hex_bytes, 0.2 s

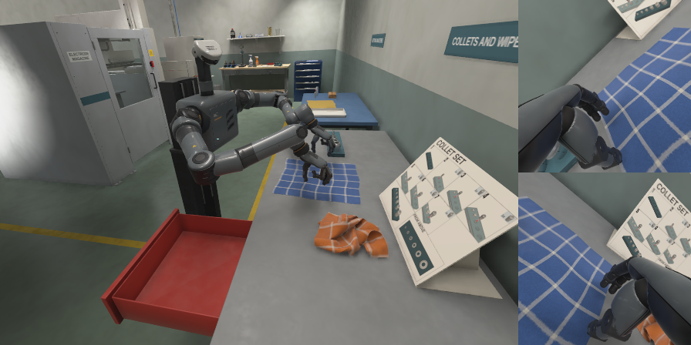R 207 504 842, -1 100 0, 96 1 -26, 58, tips 17 10 124, 27 84 125, 6 84 124, -13 40 67. L 298 506 1124, 0 100 0, -93 0 36, 58, tips 17 -9 124, 27 -84 125, 6 -84 125, -13 -40 67. Base. Camera 1430, -2 48 88, 100 5 0

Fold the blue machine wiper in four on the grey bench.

7F88188E17FE8007E36668008008008008008008008008008008008007ED8148DD8028007E463D800800800800800800800800800800800800800800800
